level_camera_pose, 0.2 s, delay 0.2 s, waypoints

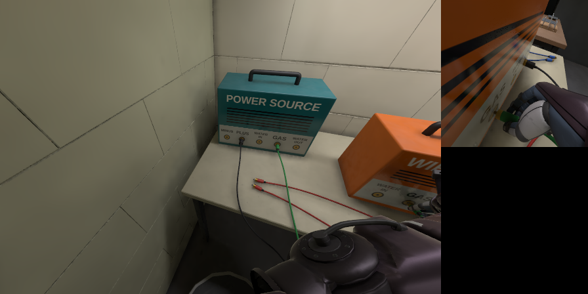R 650 489 214, -2 91 42, 93 18 -34, 9, tips 13 29 104, 19 52 106, 5 50 104, -9 36 47, -18 35 43. Base. Head -28 43. Camera 1359, 0 68 73, 100 0 0
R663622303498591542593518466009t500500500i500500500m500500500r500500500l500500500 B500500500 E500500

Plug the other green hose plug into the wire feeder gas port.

R663623304498590543593518467000t510548459i495467480m499478487r500500501l501499500 E501500
